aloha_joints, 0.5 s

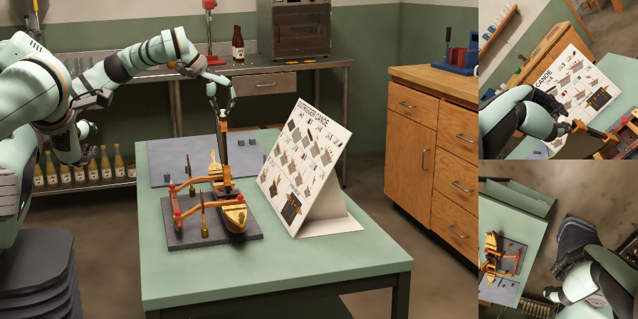R joints 99 130 -57 97 -66 132 -93, 338 -386 382, 34 93 -15, -28 -5 -96, 20, tips 13 23 105, 20 56 106, 5 56 105. L joints 130 44 -77 75 113 -102 93, 628 32 310, 4 0 -100, -100 -1 -4, 7, tips 13 -30 104, 20 -49 105, 6 -50 105. Torso joints 135. Base. Camera 429 -1277 626, 17 93 -32, 98 -19 -5
[2.272, 0.762, -1.346, 1.311, 1.973, -1.784, 1.630, 0.08, 0.013, -0.030, 0.104, 0.020, -0.049, 0.105, 0.006, -0.050, 0.105, 1.735, 2.271, -0.994, 1.686, -1.158, 2.301, -1.615, 0.25, 0.013, 0.023, 0.105, 0.020, 0.056, 0.106, 0.005, 0.056, 0.105, 0.135, 0.000, 0.000, 0.000]

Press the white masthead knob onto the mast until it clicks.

[2.254, 0.762, -1.351, 1.324, 1.957, -1.769, 1.634, 0.00, 0.016, -0.056, 0.092, 0.017, -0.037, 0.101, 0.005, -0.037, 0.099, 1.733, 2.263, -0.991, 1.680, -1.161, 2.301, -1.611, 0.25, 0.012, 0.024, 0.104, 0.020, 0.056, 0.105, 0.006, 0.056, 0.106, 0.134, 0.000, 0.000, 0.000]
